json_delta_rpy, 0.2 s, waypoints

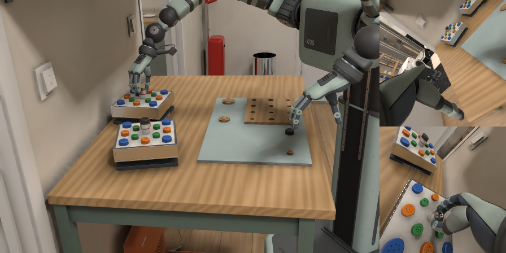R 615 -327 104, 0 -1 -100, 91 41 -1, 25, tips 13 21 104, 20 58 105, 5 59 105, -8 34 56. L 415 337 183, 1 0 -100, -90 44 -1, 81, tips 13 10 103, 18 -89 104, 3 -89 105, -11 -90 102. Base. Camera 1007 1014 563, -35 -84 -40, -91 41 -5

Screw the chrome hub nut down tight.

{"right": {"position": {"x": 0.0, "y": 1.1, "z": -0.7}, "rotation": {"roll": 0.1, "pitch": 0.1, "yaw": -13.7}, "grip": 0.29, "thumb": {"thumb_x": -0.1, "thumb_y": 2.4, "thumb_z": -0.5}, "index": {"index_x": -0.1, "index_y": -3.3, "index_z": -0.1}, "middle": {"middle_x": 0.1, "middle_y": -1.2, "middle_z": 0.0}, "ring": {"ring_x": 0.0, "ring_y": 0.1, "ring_z": 0.3}}, "left": {"position": {"x": 0.0, "y": 0.3, "z": -0.1}, "rotation": {"roll": -0.1, "pitch": 0.0, "yaw": 0.0}}}
